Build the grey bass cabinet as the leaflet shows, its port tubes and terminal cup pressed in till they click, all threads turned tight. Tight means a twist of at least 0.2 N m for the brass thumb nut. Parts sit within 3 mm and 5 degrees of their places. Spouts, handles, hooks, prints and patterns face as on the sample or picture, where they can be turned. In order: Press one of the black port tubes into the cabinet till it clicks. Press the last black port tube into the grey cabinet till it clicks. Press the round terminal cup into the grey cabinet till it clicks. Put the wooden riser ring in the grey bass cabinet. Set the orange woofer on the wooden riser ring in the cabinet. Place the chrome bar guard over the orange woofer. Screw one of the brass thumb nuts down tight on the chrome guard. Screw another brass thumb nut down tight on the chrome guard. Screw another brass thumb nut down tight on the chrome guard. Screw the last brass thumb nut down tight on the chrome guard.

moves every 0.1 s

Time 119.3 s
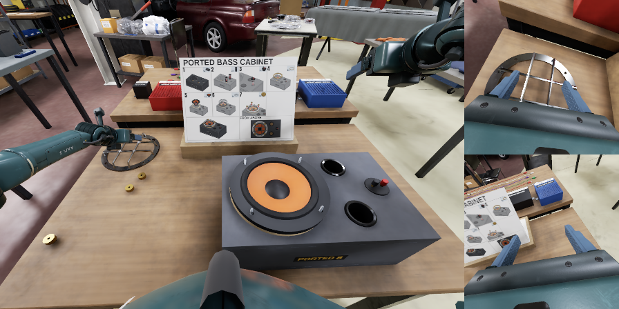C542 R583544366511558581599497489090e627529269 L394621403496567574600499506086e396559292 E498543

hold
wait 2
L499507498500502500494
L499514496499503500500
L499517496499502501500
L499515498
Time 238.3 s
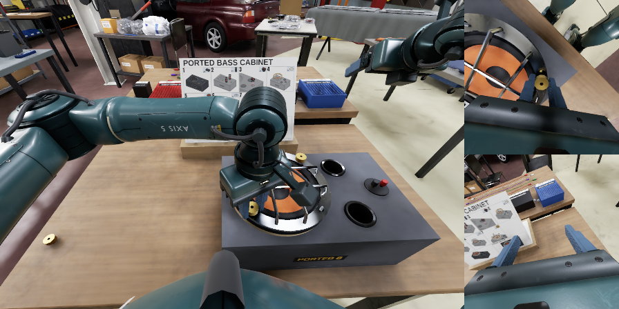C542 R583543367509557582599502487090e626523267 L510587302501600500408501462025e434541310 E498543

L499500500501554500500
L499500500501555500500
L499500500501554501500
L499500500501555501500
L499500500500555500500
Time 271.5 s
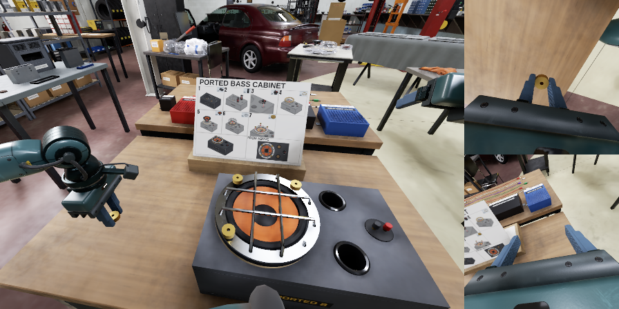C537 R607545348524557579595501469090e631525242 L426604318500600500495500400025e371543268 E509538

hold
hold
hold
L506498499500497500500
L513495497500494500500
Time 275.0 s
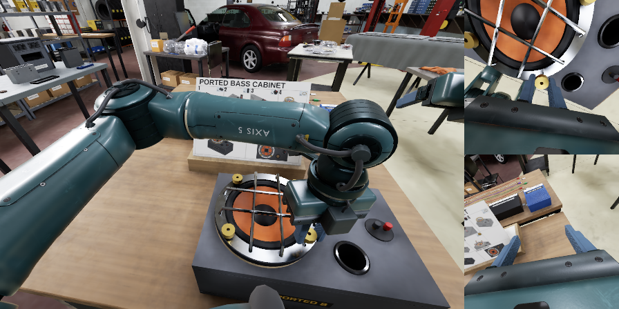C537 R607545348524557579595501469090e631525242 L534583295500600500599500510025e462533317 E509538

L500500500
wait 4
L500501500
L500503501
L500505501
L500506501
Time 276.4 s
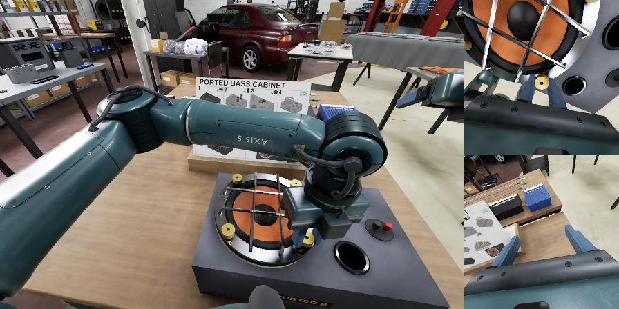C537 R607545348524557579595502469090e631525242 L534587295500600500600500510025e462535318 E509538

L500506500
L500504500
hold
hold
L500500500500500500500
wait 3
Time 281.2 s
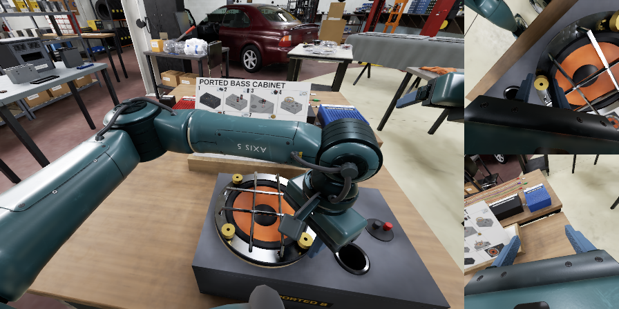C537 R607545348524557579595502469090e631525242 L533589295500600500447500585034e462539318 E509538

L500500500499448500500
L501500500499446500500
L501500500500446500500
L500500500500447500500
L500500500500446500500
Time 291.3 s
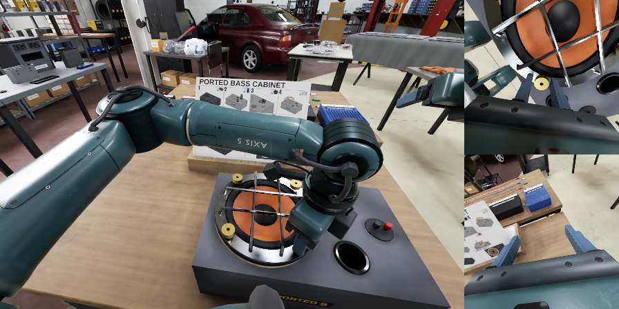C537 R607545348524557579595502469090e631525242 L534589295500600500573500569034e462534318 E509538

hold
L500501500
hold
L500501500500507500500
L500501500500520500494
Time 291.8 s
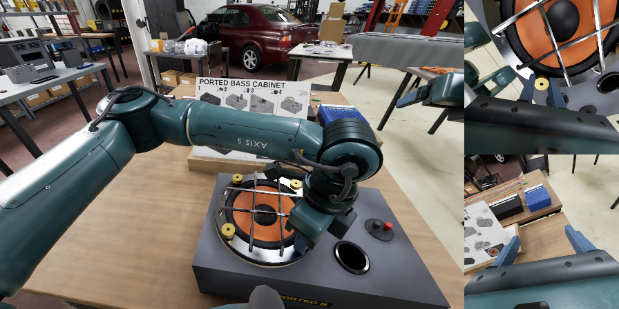C537 R607545348524557579595502469090e631525242 L534589295500600500574500568025e462535318 E509538

L500501500500534500500
L500501500500546500500
L500501500500553500500
L500501500500555500500
L500501500500555500500
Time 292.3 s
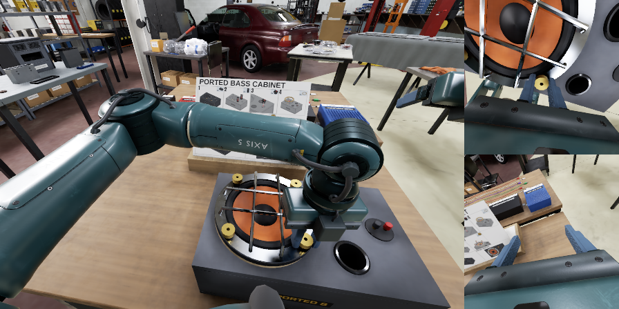C537 R607545348524557579595502469090e631525242 L534589295500600500599500488025e462536318 E509538

L500501500500554500500
L500501500500555500500
L500501500500556500500
L500501500500555500500
L500501500500555500500
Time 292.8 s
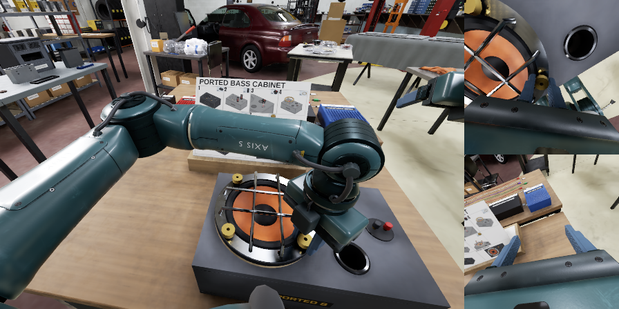C537 R607545348524557579595502469090e631525242 L534589295499600500549501413025e462537318 E509538

L500501500500553500500
L500501500500554500500
L500501500500554500500
L500500500499555500500
L500500500499555500500
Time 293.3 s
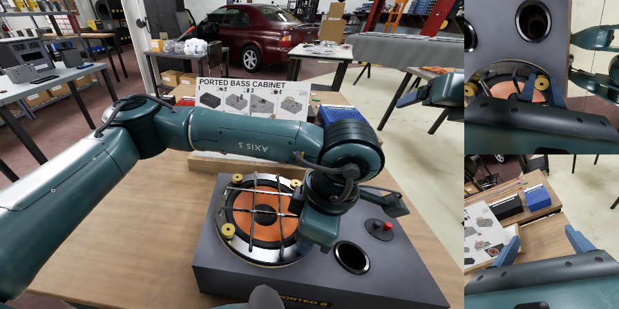C537 R607545348524557579595502469090e631525242 L534589295500600501443500418025e462538318 E509538

L500500500500554500500
L500500500500554500500
L500500500500554500500
L500500500500553500500
L500500500500553500500
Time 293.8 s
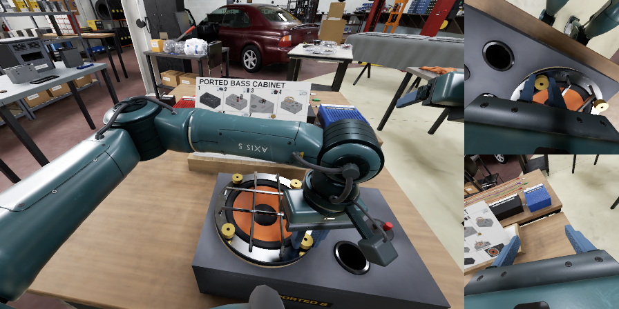C537 R607544348524557579595502469090e631525242 L534589295500600501400500505025e462539318 E509538

L500500500500555500500
L500500500500555500500
L500500500499554500500
L500500500499554500500
L500500500500549500500
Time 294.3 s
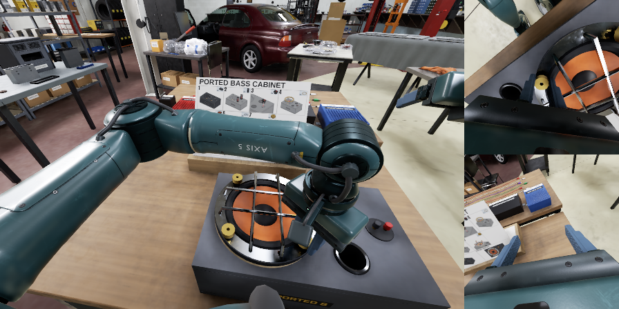C537 R607544348524557579595502469090e631525242 L534589295500600500453500588025e462539318 E509538

L500500500500540500500
L500500500500527500500
L500500500500512500500
hold
hold
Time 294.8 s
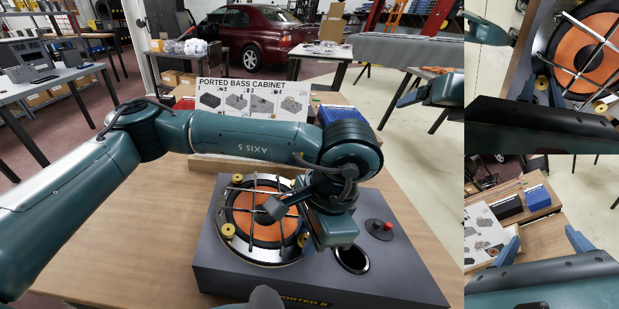C537 R607545348524557579595502469090e631525242 L534589295500600500493500600025e462540318 E509538

L500500500500500500510
hold
hold
hold
L500500500500498500500
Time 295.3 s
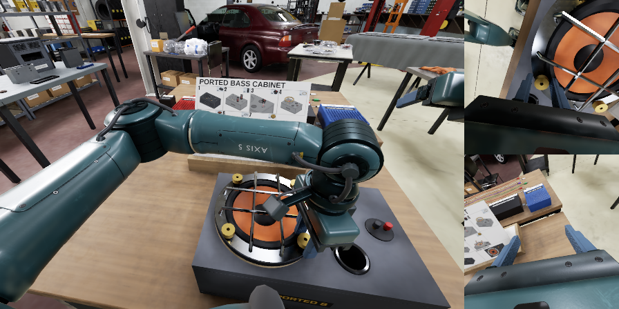C537 R607545348524557579595502469090e631525242 L534589295500600500493500600035e462540318 E509538

L500500500500486500500
L500500500500472500500
L500500500500460500500
L500500500500451500500
L500500500500447500500
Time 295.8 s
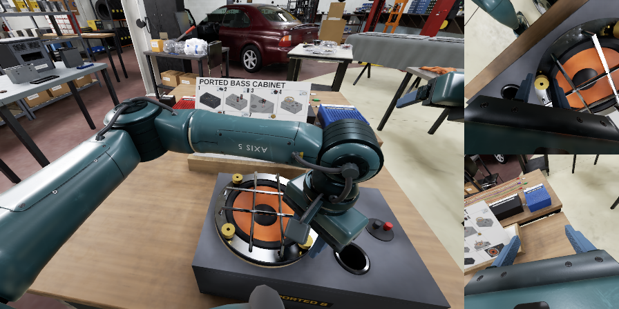C537 R607545348524557579595502469090e631525242 L534589295500600500440500580035e462539318 E509538

L500500500500445500500
L500500500500445500500
L500500500500446500500
L500500500501446500500
L500500500501446500500
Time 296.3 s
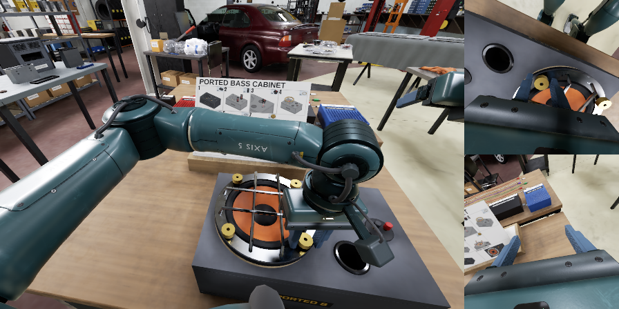C537 R607545348524557579595502469090e631525242 L534589295500600501400500490035e462538318 E509538

L500500500500446500500
L500500500500446500500
L500500501500446500500e500501500
L500500500500446500500
L500500500500445500500
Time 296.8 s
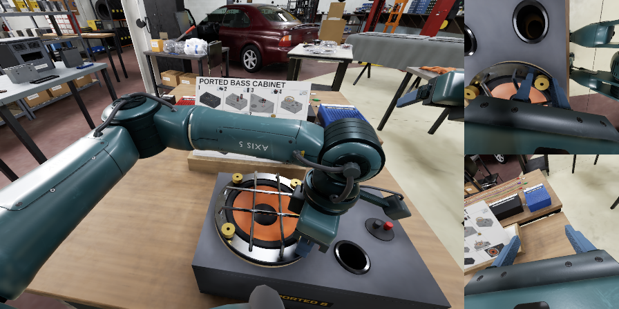C537 R607544348524557579595502469090e631525242 L534589295499600501448500415035e462537318 E509538

L500500500501446500500
L500500500501446500500
L500500500500447500500e501503500
L500500500500446500500
L500500500500446500500
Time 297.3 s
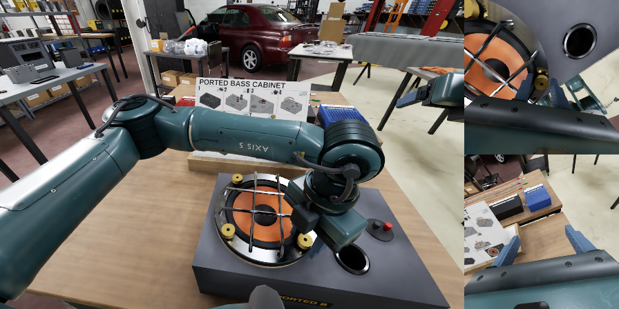C537 R607545348524557579595501469090e631525242 L534589295499600500555501416035e462538318 E509538

L500500500500447500500
L500500500500447500500
L500500500501446500500
L500500500501445500500
L500500499500446500500
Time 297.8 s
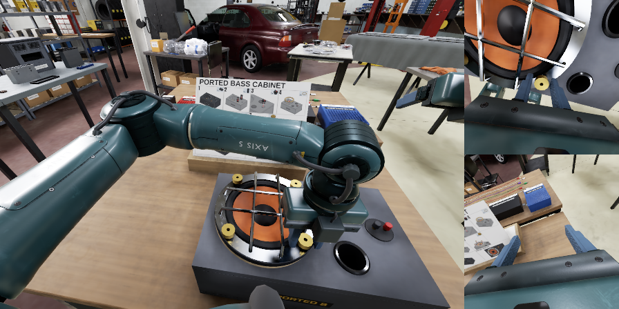C537 R607545348524557579595502469090e631525242 L534589295499600501600501503035e462536318 E509538

L500500500500448500500
L500500500500455500500
L500500500500465500500
L500500500500480500500
hold
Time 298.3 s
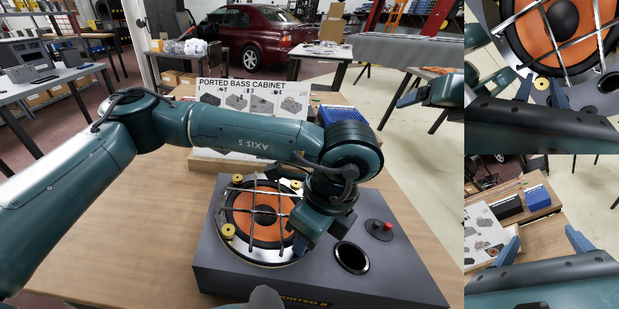C537 R607545348524557579595502469090e631525242 L534589295499600500573500568035e462535318 E509538

hold
L500500500500500500486
hold
hold
L500501500
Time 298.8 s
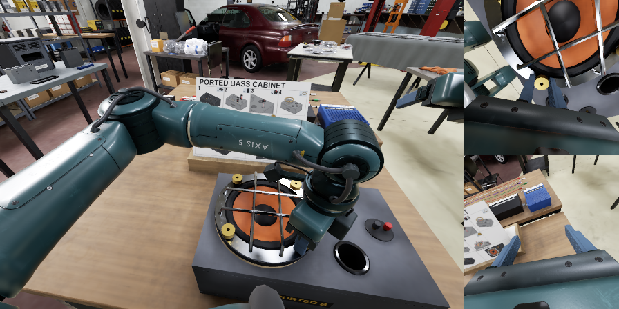C537 R607545348524557579595502469090e631525242 L534589295499600500572500569026e462535318 E509538

L500501500500503500500
L500501500500514500494
L500501500500527500500
L500501500500540500500
L500501500500550500500
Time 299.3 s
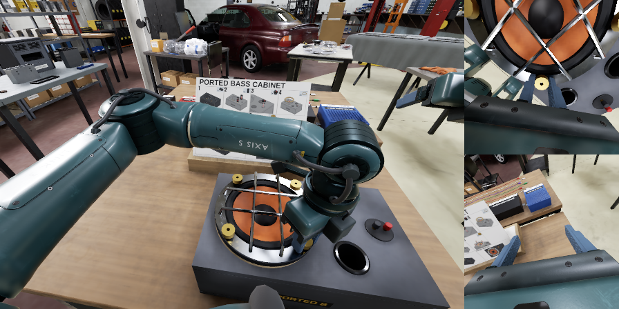C537 R607545348524557579595502469090e631525242 L534589295499600500593500537025e462536318 E509538

L500501500500554500500
L500501500500555500500
L500501500500555500500
L500501500500555500500
L500501500500554500500
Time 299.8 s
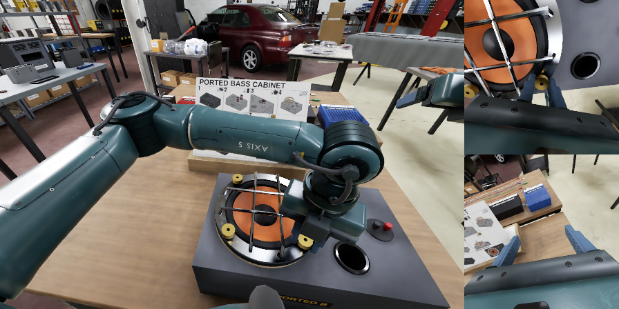C537 R607545348524557579595502469090e631525242 L534589295500600501586501449025e462537318 E509538

L500501500500555501500
L500501500500555501500
L500501500500555500500
L500500500500554500500
L500500500500554500500
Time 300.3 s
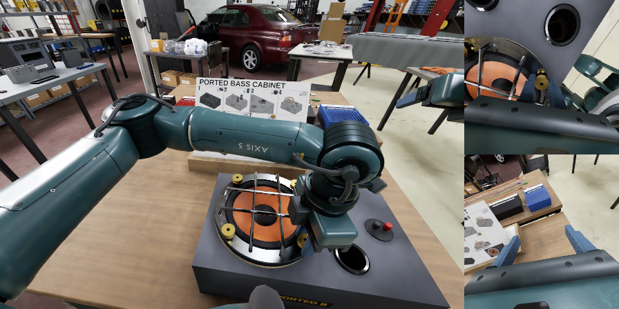C537 R607545348524557579595502469090e631525242 L534590295500600501492501400025e462538318 E509538

L500500500499555500500
L500500500499554500500
L500500500500554500500
L500500500500555500500
L500500500500555500500
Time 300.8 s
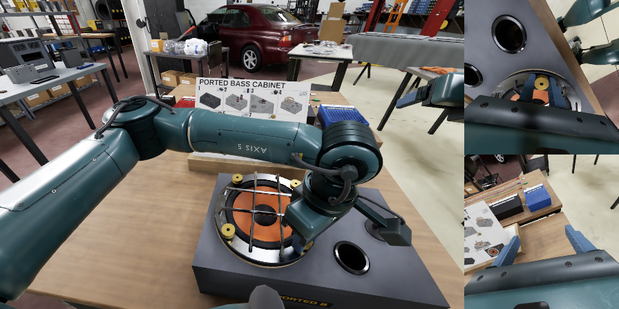C537 R607545348524557579595502469090e631525242 L534590295500600501410500456025e462539318 E509538

L500500500500554500500
L500500500500554500500
L500500500500554500500
L500500500500554500500
L500500500500554500500
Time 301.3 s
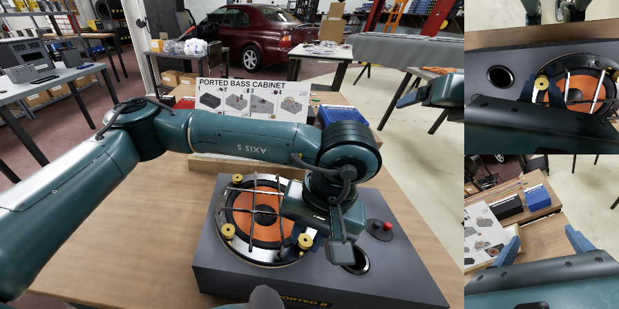C537 R607545348524557579595502469090e631525242 L534590295500600500416500554025e462539318 E509538

L500500500500554500500
L500500500500552500500
L500500500500545500500
L500500500500535500500
L500500500500520500500
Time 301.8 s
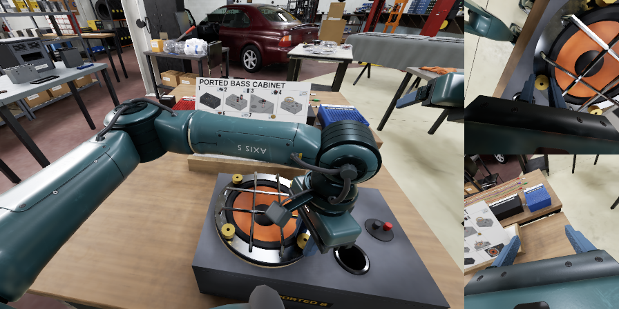C537 R607545348524557579595502469090e631525242 L534590295500600500487500599025e462540318 E509538

hold
hold
L500500500500500500510
L500500500500500500509
hold
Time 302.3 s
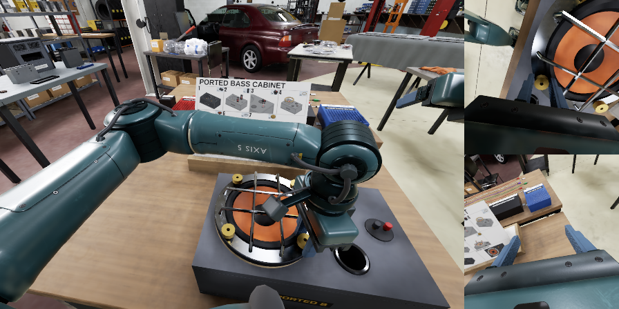C537 R607545348524557579595502469090e631525242 L534590295500600500493500600034e462540318 E509538

hold
L500500500500498500500
L500500500500486500500
L500500500500472500500
L500500500500460500500
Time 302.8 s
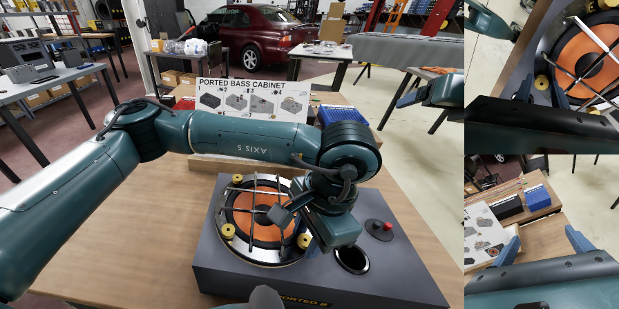C537 R607545348524557579595502469090e631525242 L534590295500600500472500596034e462540318 E509538

L500500500500451500500
L500500500499447500500
L500500500499446500500
L500500500500445501500
L500500500500446501500
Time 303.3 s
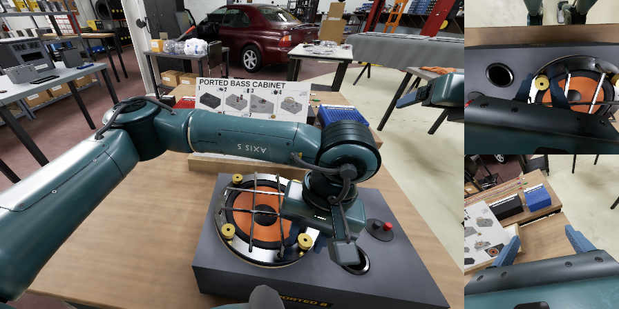C537 R607545348524557579595502469090e631525242 L534590295500600500405500530034e462539318 E509538

L500500500500446500500
L499500500500445500500
L499500500500446500500
L500500500500446500500e500501500
L501500500500446500500
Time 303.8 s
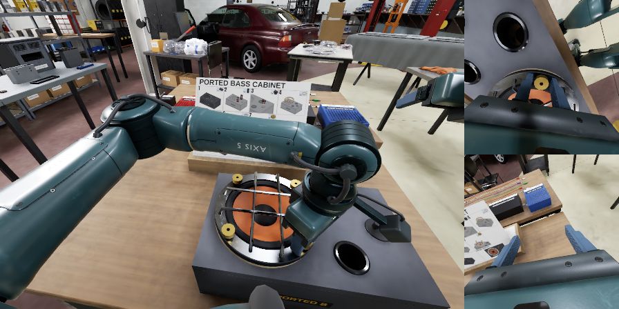C537 R607545348524557579595502469090e631525242 L534590295500600500424500435034e462538318 E509538

L500500500500445500500
L500500500500446500500
L500500500500447500500
L500500500500447500500
L500500500500446500500e500501500
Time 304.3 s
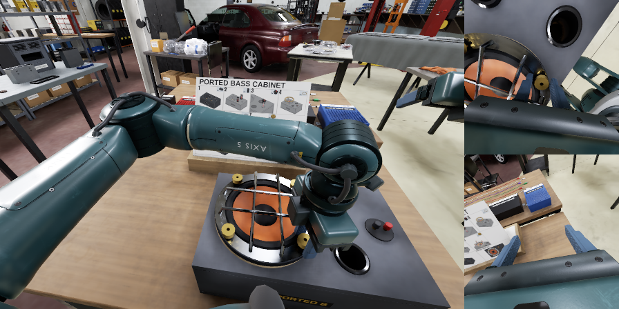C537 R607545348524557579595502469090e631525242 L534589295500600500506500400034e462537318 E509538

L500500500500446500500
L500500500500446500500
L500500500500445500500
L500500500500446500500
L500500500500446500500
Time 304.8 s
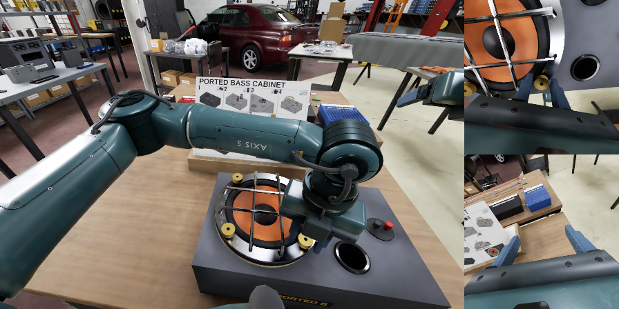C537 R607544348524557579595502469090e631525242 L534589295500600501588500453034e462536318 E509538

L500500500499445500500
L500500500499446500500e501502500
L500500500500447500500
L500500500500455500500
L500500500500466500500
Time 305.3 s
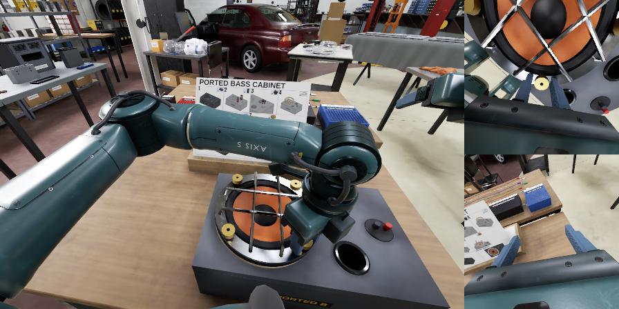C537 R607545348524557578595501469090e631525242 L534590295500600500583500555034e462536318 E509538

L500500500500481500500
hold
hold
L500500500500500500479
hold
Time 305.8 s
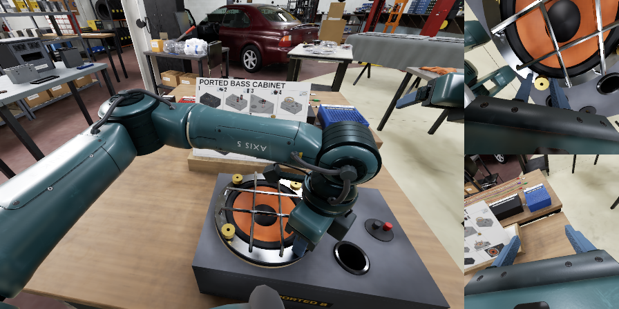C537 R607545348524557579595502469090e631525242 L534590295500600501572499569031e462536318 E509538

hold
hold
L500500500500503500500
L500500500500514500500
L500500500500527500500
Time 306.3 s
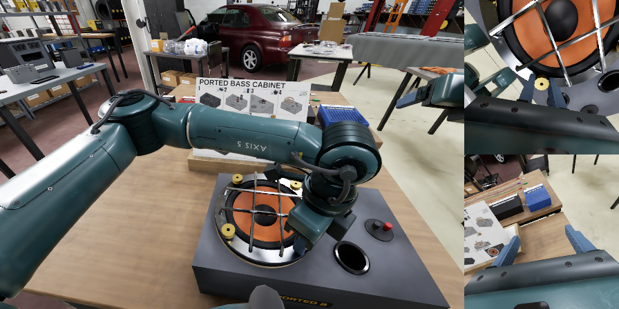C537 R607545348524557579595502469090e631525242 L534590295500600501578499562025e462536318 E509538

L500500500500540500500
L500500500500550500500
L500500500500553500500
L500500500500554500500
L500500500501554500500
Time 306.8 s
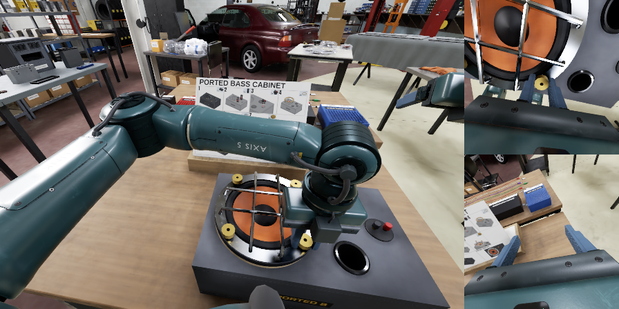C537 R607545348524557579595502469090e631525242 L534590295500600500599500488025e462537318 E509538

L500500500501555500500
L500500500500554500500
L500500500500554500500
L500500500500555500500
L500500500500555500500
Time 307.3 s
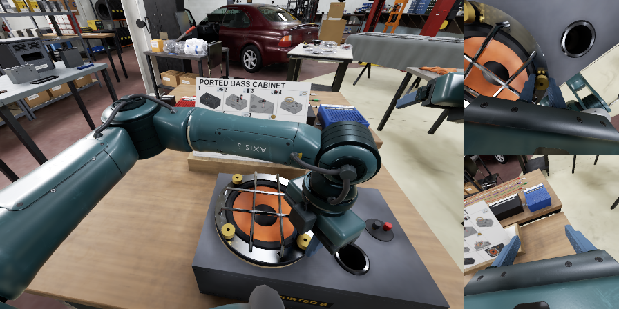C537 R607545348524557579595502469090e631525242 L534590295500600500531500405025e462538318 E509538

L500500500500554500500
L500500500500554499500
L500500500500554499500
L500500500500555500500
L500500500500555500500
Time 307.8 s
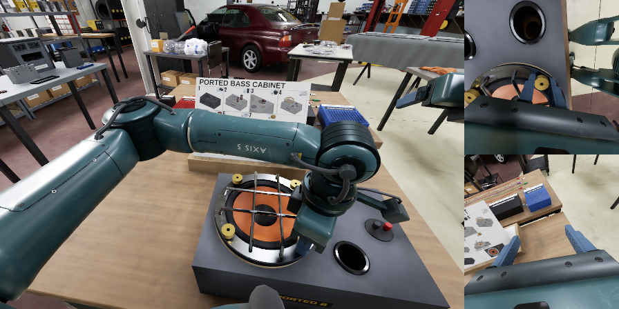C537 R607545348524557579595502469090e631525242 L534590295500600500435500424025e462539318 E509538

L500500500500554499500
L500500500500554499500
L500500500500554499500
L500500500500554499500
L500500500500554499500
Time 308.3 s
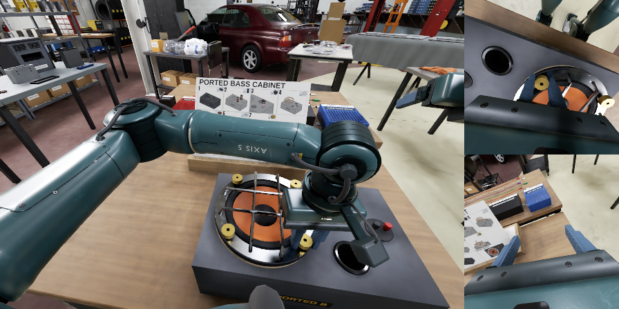C537 R607545348524557579595502469090e631525242 L534590295500600499400500505025e462540318 E509538

L500500500500554499500
L500500500500553499500
L500500500500554499500
L500500500500554499500
L500500500500547500500
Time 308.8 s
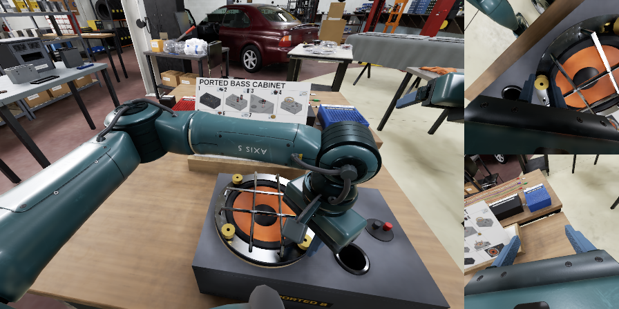C537 R607545348524557579595502469090e631525242 L534590295500600500451500587026e462540318 E509538

L500500500500484500500
hold
hold
hold
hold
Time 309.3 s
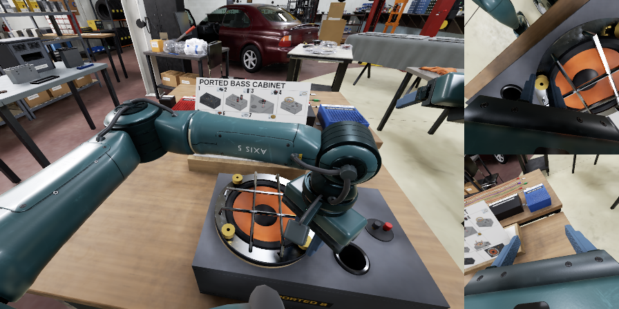C537 R607545348524557579595502469090e631525242 L534590295500600500448500585024e462540318 E509538

L500500500500501500500
L500500500500503500500
hold
hold
L500500500500502500500
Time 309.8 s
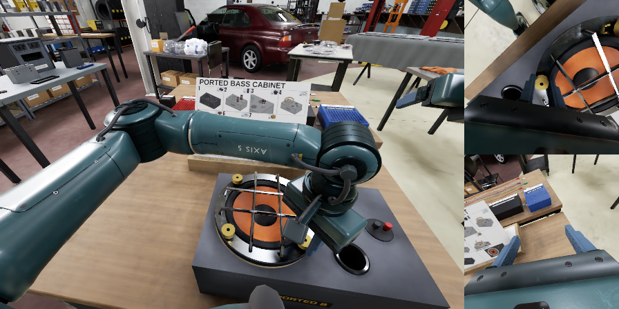C537 R607545348524557579595502469090e631525242 L534590295500600500450500587024e462540318 E509538

L500500500500504500500
hold
hold
L500500500500503500500
L500500500500505500500
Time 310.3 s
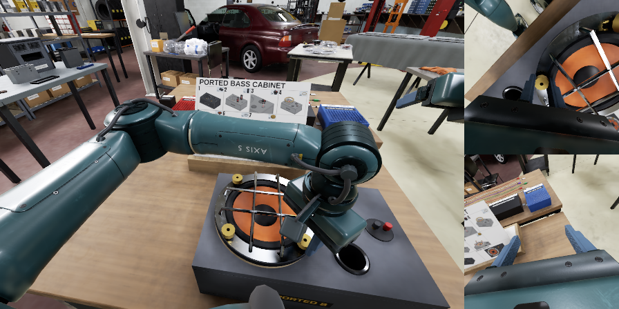C537 R607545348524557579595502469090e631525242 L534590295500600500454500589024e462540318 E509538

L500500500500504500500
hold
hold
L500500500500504500500
L500500500500506500500
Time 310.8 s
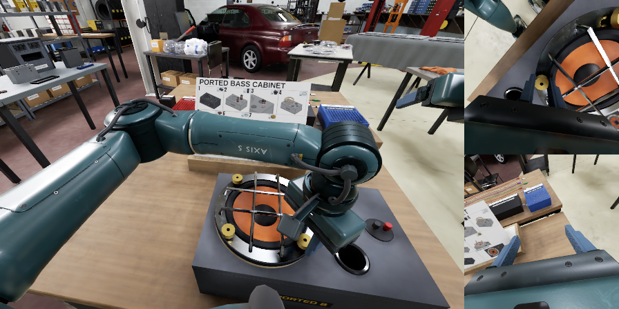C537 R607545348524557579595502469090e631525242 L534590295500600500459500591024e462540318 E509538

hold
L500500500500502500500
hold
hold
L500500500500504500500
L500500500500507500500
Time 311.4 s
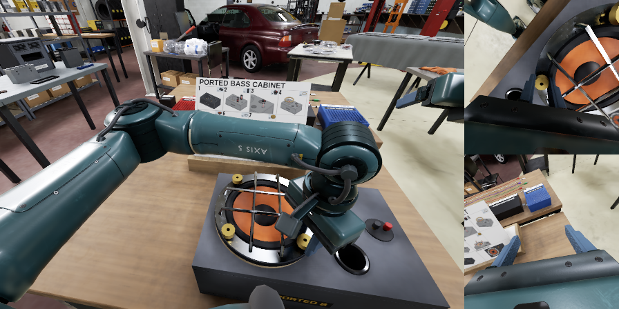C537 R607545348524557579595502469090e631525242 L534590295500600500462500593024e462540318 E509538

hold
hold
L500500500500502500510
hold
hold
